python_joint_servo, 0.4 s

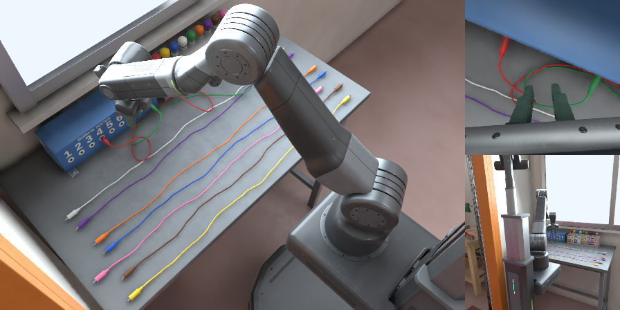R joints -23 51 67 1 52 -6, 671 189 896, 15 8 -99, 47 -88 0, 25. Torso joints 443. Base. Camera -32 518 1847, 38 -38 -84, -71 -71 0
arm.servo_j([-0.397, 0.893, 1.170, 0.017, 0.907, -0.097])
arm.gripper.move(0.025)
torso.move(0.443)
base.move(0.000, 0.000, 0.000)

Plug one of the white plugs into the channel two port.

arm.servo_j([-0.518, 0.913, 1.126, 0.064, 0.935, -0.301])
